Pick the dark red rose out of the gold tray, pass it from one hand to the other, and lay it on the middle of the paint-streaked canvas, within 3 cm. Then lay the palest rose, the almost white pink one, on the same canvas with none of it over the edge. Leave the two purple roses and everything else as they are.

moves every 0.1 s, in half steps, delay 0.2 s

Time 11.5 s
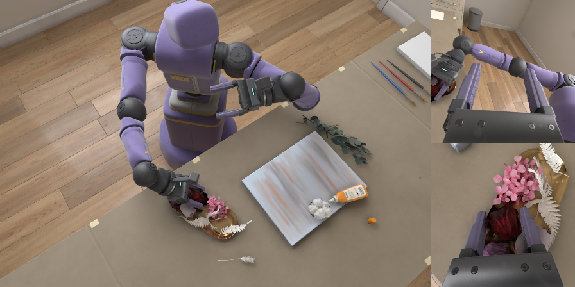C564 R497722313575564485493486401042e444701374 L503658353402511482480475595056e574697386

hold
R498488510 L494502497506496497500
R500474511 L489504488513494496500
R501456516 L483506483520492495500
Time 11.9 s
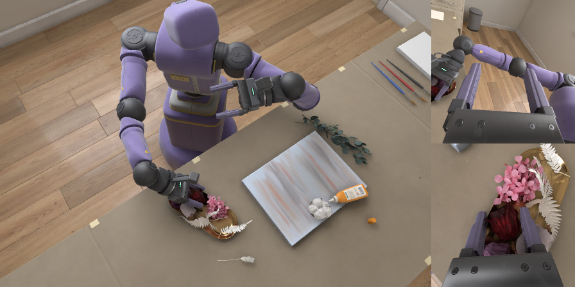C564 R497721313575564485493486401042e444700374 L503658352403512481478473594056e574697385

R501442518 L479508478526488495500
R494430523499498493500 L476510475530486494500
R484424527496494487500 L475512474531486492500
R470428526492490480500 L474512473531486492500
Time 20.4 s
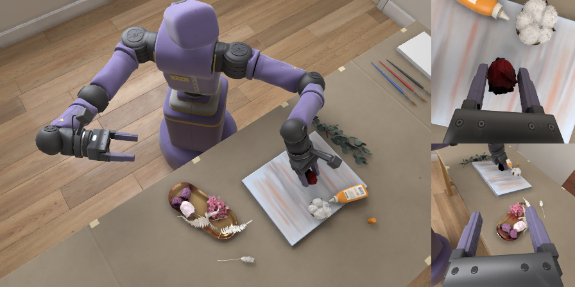C564 R457674330598518499505466406057e418693379 L575717324543580459428503431039e578694393

L497510503
hold
hold
hold
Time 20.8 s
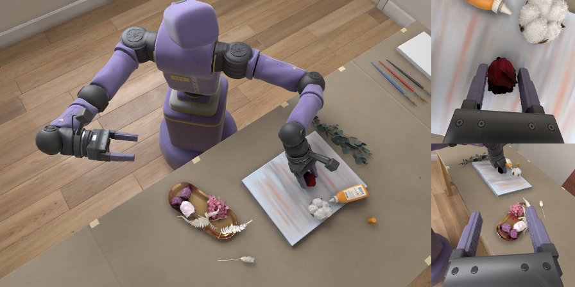C564 R457674330598518499505466406057e418693379 L575719324543580458427503431039e578694394

hold
hold
R500500503
hold
hold
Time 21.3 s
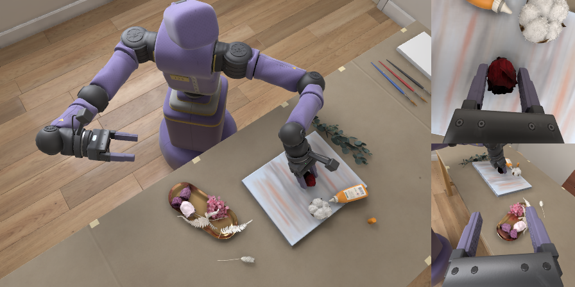C564 R457674330598518499505466406057e418693379 L575719324543580458427503431039e578694394

hold
L499500501500500500515
hold
hold
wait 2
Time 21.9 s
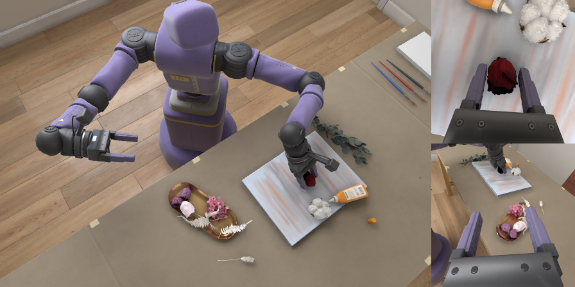C564 R458674330598518499505466406057e418693379 L575720324543581459428503431054e578694394

L498496504
L496486507
L490470513
L480452517
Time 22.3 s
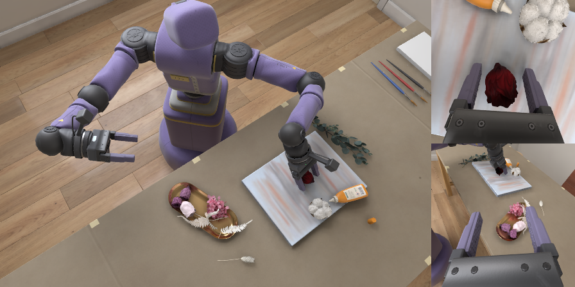C564 R458674330598518499505466406057e418693379 L575719324542580459427503431054e578694394

L468436519
L447442512499504501500e485480470
Re504494499 L424460498496510504500e477478461
R500500506 L405478488497514506500
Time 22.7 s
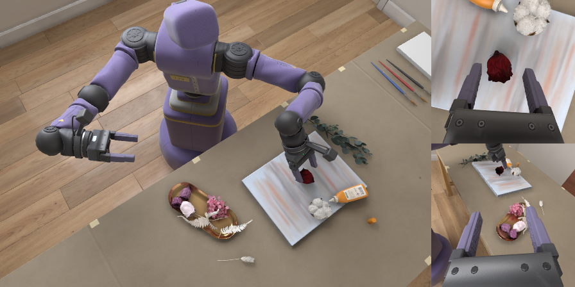C564 R458674330598518499505466406057e418693380 L567707327541580457427502432054e577691391

L397490479497516506500
L394496477496516507497
L394500479497516508500
L394504479497516508496
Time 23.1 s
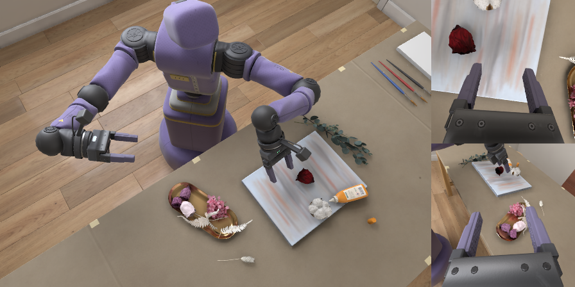C564 R458674330598518499505466406057e418693379 L546704323533581451420497441054e569688380

L394506479496516507500
L393510478496518507500e444492456
L394514479496518510500e439496459
L394514479496516510500
